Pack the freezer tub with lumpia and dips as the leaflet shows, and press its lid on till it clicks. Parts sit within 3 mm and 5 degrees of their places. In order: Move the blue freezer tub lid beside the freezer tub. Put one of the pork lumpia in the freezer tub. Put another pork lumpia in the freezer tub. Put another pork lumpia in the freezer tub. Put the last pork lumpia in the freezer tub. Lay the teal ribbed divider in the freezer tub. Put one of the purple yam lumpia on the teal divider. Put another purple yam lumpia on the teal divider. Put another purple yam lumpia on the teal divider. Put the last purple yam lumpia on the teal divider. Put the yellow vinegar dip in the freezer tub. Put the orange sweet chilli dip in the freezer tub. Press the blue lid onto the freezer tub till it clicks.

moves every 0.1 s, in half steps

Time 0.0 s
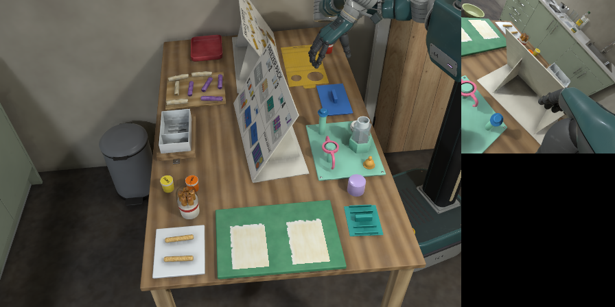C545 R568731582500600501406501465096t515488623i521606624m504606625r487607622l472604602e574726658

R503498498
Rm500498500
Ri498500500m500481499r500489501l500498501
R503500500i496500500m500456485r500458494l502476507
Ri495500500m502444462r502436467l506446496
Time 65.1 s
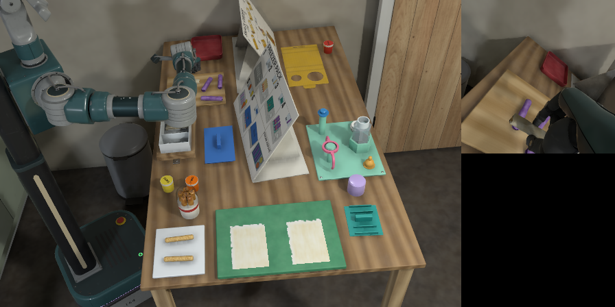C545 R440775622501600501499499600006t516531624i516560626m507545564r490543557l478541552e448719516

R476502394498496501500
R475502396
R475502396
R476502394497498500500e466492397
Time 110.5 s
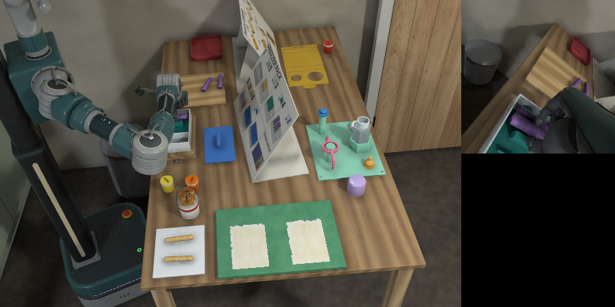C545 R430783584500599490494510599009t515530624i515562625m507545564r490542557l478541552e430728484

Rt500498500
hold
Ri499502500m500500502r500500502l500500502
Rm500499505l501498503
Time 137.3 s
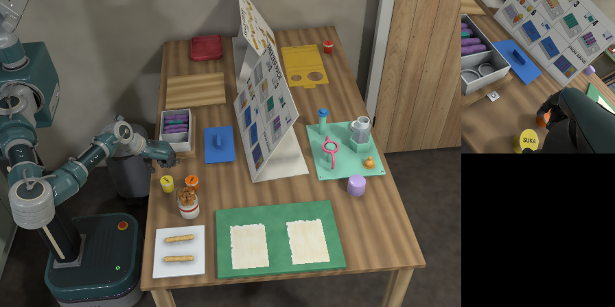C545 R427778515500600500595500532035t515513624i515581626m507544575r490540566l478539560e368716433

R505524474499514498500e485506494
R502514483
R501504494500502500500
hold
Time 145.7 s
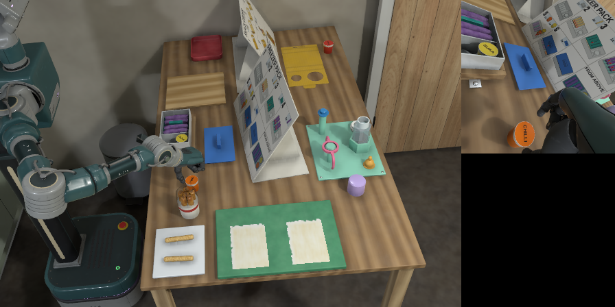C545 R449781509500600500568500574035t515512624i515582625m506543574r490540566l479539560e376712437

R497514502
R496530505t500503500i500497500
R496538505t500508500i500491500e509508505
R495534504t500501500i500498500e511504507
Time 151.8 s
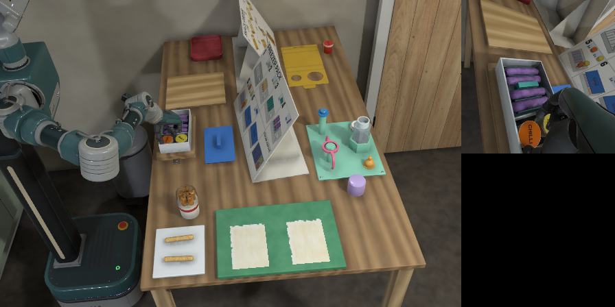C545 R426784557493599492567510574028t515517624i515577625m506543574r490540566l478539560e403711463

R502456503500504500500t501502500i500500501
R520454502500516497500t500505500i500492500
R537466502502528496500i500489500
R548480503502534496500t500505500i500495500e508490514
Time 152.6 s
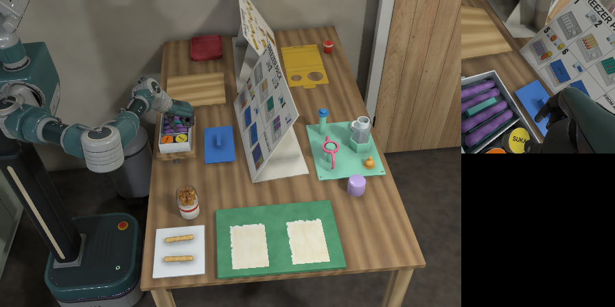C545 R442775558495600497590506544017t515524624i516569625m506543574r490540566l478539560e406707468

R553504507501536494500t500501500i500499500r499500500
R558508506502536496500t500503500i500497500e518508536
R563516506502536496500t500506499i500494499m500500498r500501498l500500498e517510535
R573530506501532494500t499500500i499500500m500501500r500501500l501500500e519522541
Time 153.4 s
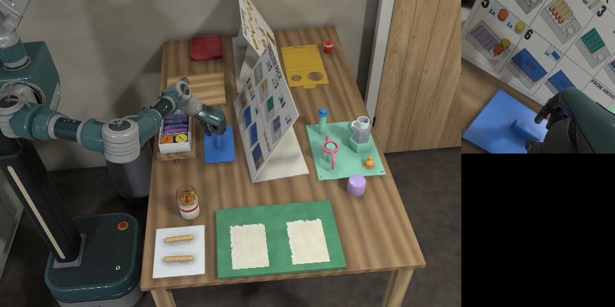C545 R468786560499600500600501506015t515526624i515567625m506543574r490541566l479539560e413716483

R504506502499500498500
hold
hold
R500514503e502502506
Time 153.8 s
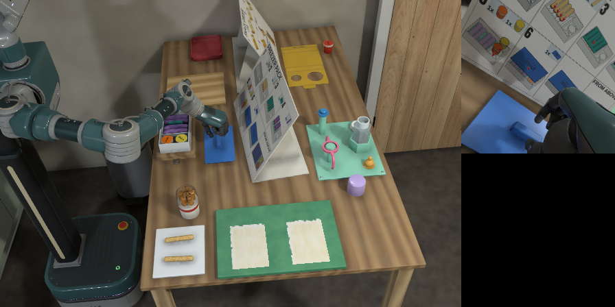C545 R469787560500600500600500505015t515526624i515568625m506543574r490541566l479539560e413716484

R501530502t500503500i500498500
R502536499t500505500i500496500
R500532500500498500500i500496500
R498520501t500504500i500496500
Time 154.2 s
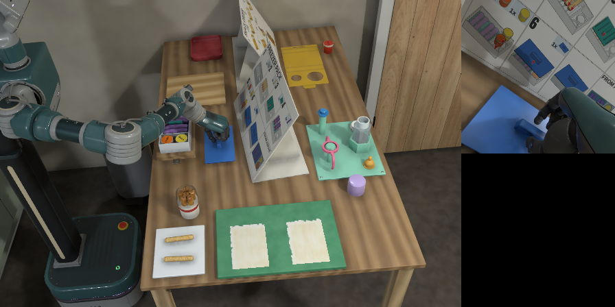C545 R470793560500600500600500506010t515529624i515565625m506543574r490541566l479539560e413719485

Rt500504500i500495500
hold
Rt500504500i500495500
Rt500504500i500495500
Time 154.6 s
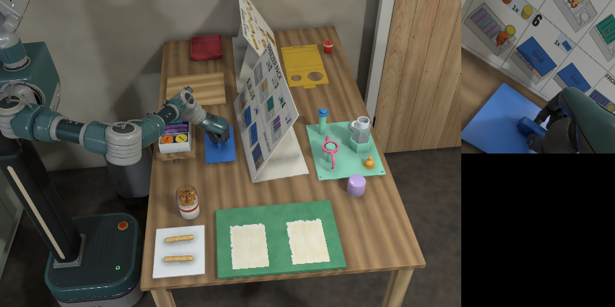C545 R470794560500600500600500507004t515533624i515560626m506543574r490541566l479539560e413720485

Rt501500500i500498500
Rt501505498i501495498l500500499
Rt501511496i502490496m500500497r500500497l500500497
Rt501515495i502487495
Rm500500497r500500497
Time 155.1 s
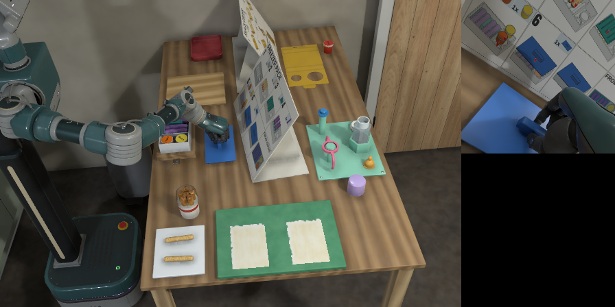C545 R470794560500600500600500507002t515534624i516558625m506544573r490541564l479539558e413720485

R498494501m500500497r500500497l501501498
R498476501m500500497l501501498
R498452501i502487495m500500497r500500497l501501498
R497422502m500500497r500500497l500500498e499456488
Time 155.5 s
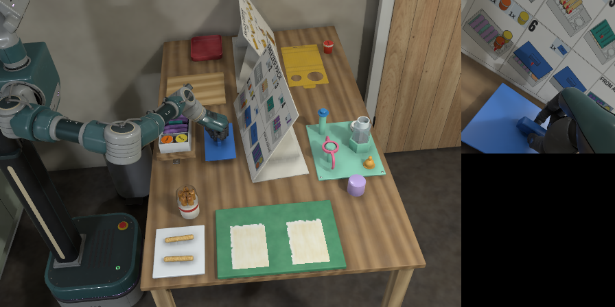C545 R470789560500600500600500506002t515534624i516558625m507544569r490540561l479540555e413718484

R488406504e499448488
R461416512m500500497r500501497l500500498
R430442521
R410472527500502500500m500500497l500501498e499482498
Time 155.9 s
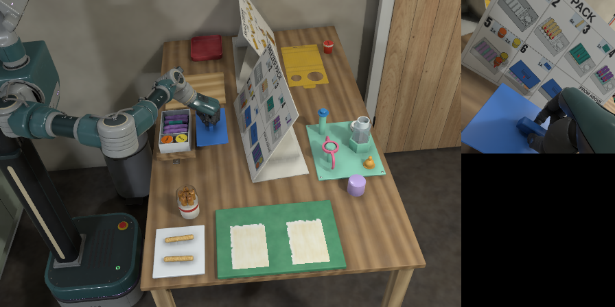C545 R465774561500600500600500506002t515534624i516558625m507544566r490541558l479540553e412709482

R399488530e502486509
R395500531m500501498r499501499e505496516
R399502530e507500522
R418504525
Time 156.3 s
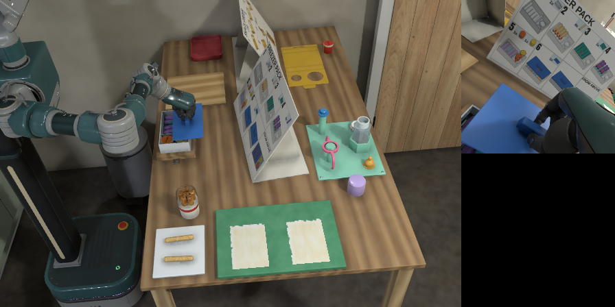C545 R441772568501600500600499505002t515534624i516558625m507545563r490542557l478541551e413707484

R441506518
R469504509
hold
hold
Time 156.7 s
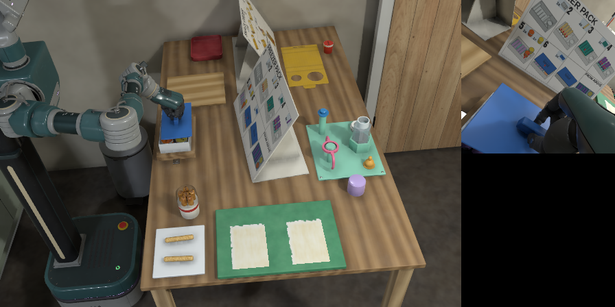C545 R434773570501600500600499506002t515534624i516558625m507545563r490542557l478541551e414708487

hold
R489510506500504503500
R482522509501506502500
R482524509500506500500
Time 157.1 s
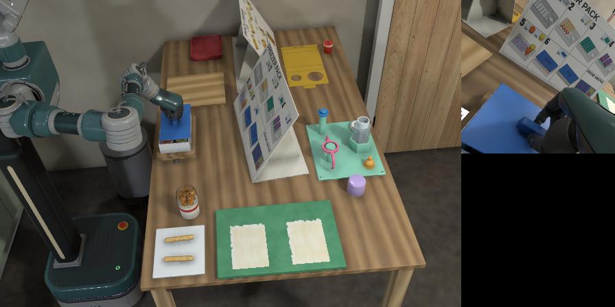C545 R432775571499600501600501503002t515534624i516558625m507545563r490542557l478541551e415709488

R488522504
R494520502
R496516501
R498508501
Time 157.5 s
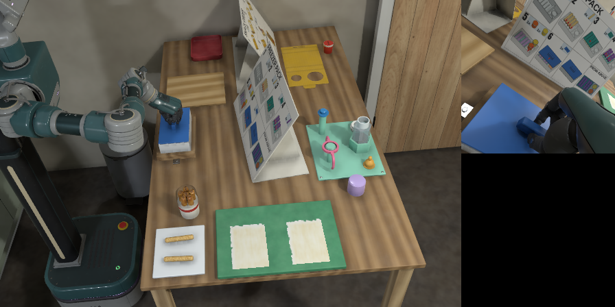C545 R431779571500600500600500502002t515534624i516558625m507545563r490542557l478541551e415712490

hold
hold
hold
R497506502
R497512502
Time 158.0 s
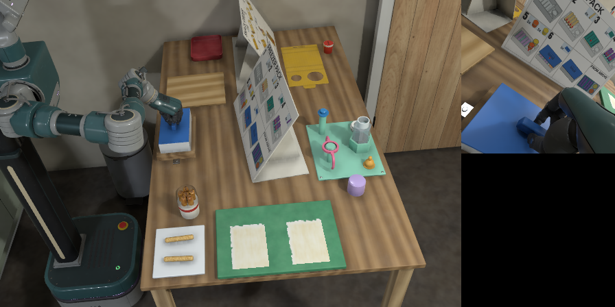C545 R431780571500600500600500502002t515534624i516558625m507545563r490542557l478541551e415713490

R498516501e504504502
R498522501500500500500e504506502
R498526501
R497530500
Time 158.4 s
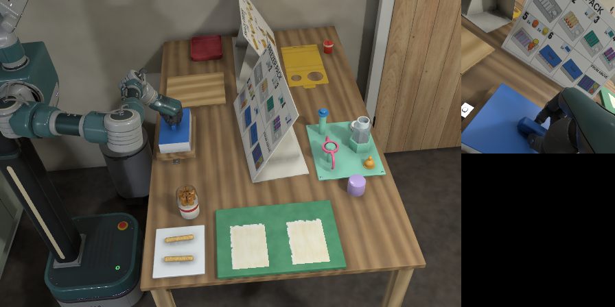C545 R431780571501600501600499502002t514534624i516557625m507545563r490542556l478541551e415713490

hold
hold
hold
R497518500
R497508500
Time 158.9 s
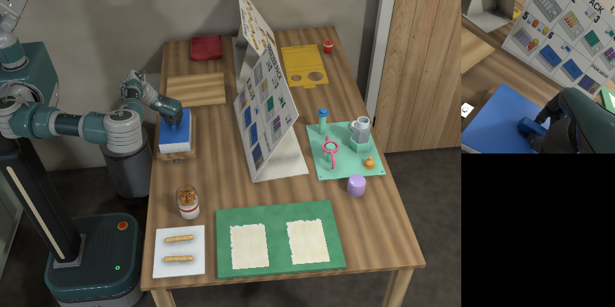C545 R431781571500600501600500502002t514534624i516557625m507545563r490542557l478541551e415713490

R497500500
R496492501
R496490501
hold
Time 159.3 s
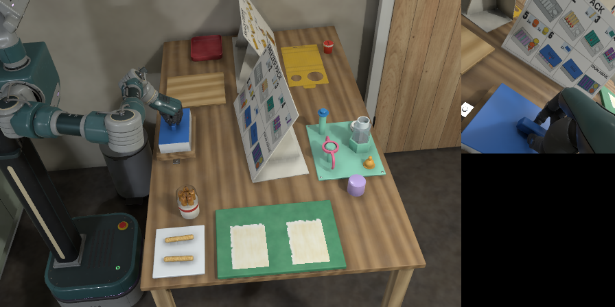C545 R431780571500600500600500502002t515534624i516558625m507545563r490542556l478541551e415713490

hold
hold
hold
hold
R500500503
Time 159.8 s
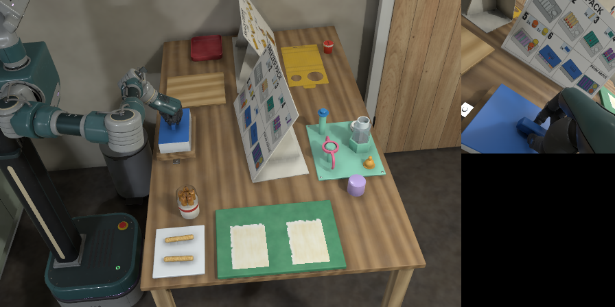C545 R431779571500600501600500502002t515534624i516558625m507545563r490542557l478541551e415712490

R500502503t501510497i502490497r500501499
Rt500504499i500497499
Rt500499500i500501500r500499500
Rt500499500i500501500r500499500
Rt500498500i500502500
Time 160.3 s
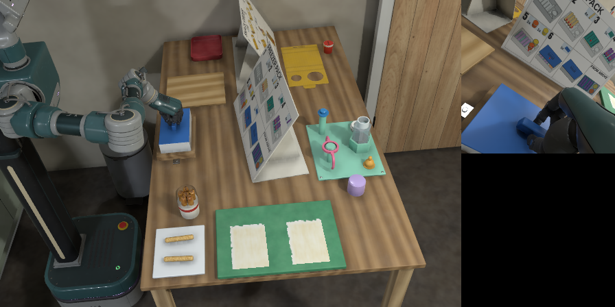C545 R431780571500600501600500502005t514532624i516560625m507545563r490541556l478541551e415713490

Rt500498500
Rt500494500i499506500m500500502r500500501l500499501
Rt500489500i499512500m500501504r500499504l501498503
Rt500486500i499516500m500500505l500498505
Rm500499507r500499507
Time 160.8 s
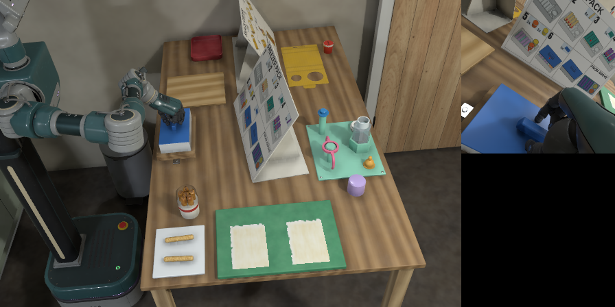C545 R431780571500600501600500502021t514522624i515571625m507545567r490541559l479539554e415713490

Rt501494500m499498507l500500502
Rr500500504l501500502
Rr500500502
Rm500500501r500500502
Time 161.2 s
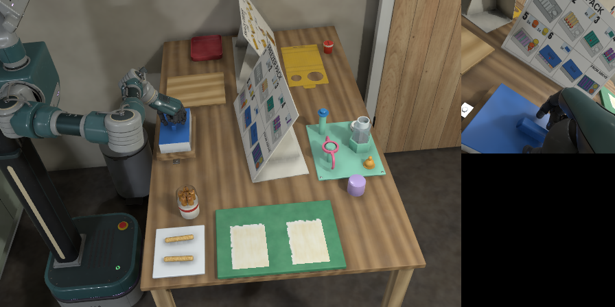C545 R431780571500600501600500502029t515516624i515577625m506543574r490540566l479539558e415713490

Rl500500502
hold
R497498502
R497496502
R498492501
R498476501
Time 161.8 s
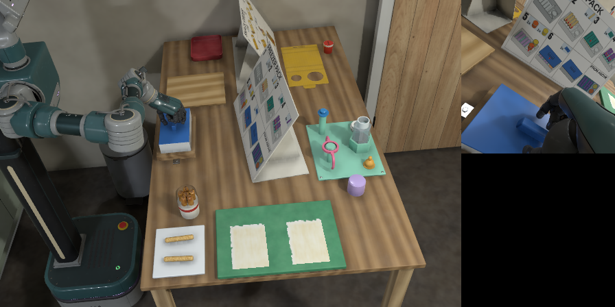C545 R431779571500600501600500502029t515516624i515578625m506543574r490540566l478539559e415712490

R497458500e498472491
R495444494500496500500e495462486
R493438485500490500500e489460466
R488434469500482500500
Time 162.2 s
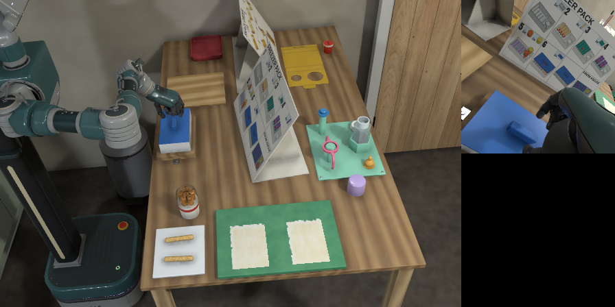C545 R430768569500600501600500505029t515516624i515578625m506543574r490540566l478539559e414705486

R484436454500476500500
R486444455500476500500
R487460467500482500500
R492480483500490500500
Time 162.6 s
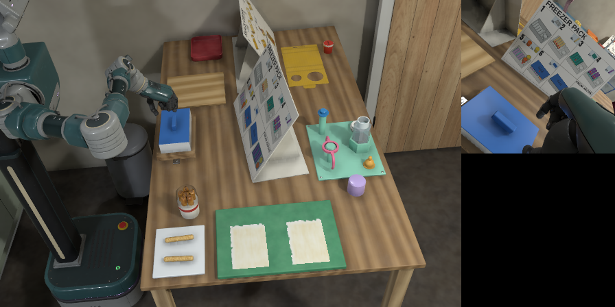C545 R428758561500600501598500520029t515516624i515578625m506543574r490540566l478539559e407700472

hold
hold
hold
hold
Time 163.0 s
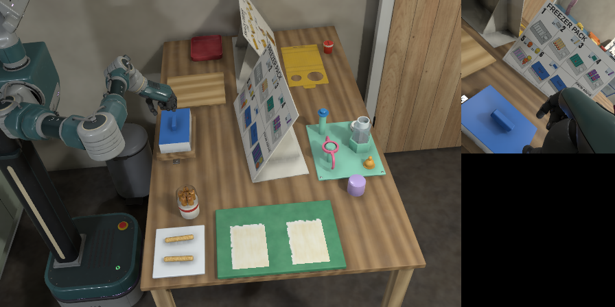C545 R427756560500600501597500522029t515516624i515578625m506543574r490540566l478539559e407699471

R497498502
hold
hold
hold
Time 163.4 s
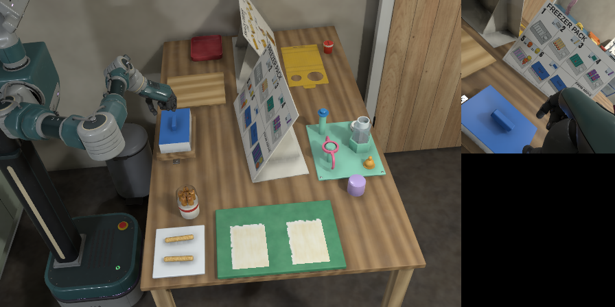C545 R427756560500600501598500522029t515516624i515578625m506543574r490540566l478539559e407699471

R498500501
hold
hold
hold
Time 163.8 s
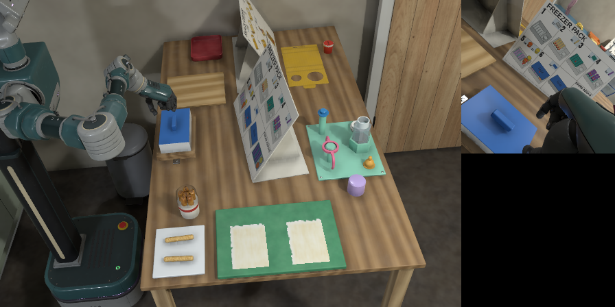C545 R427756560500600501598500522029t515516624i515578625m506543574r490540566l478539559e407699471

done
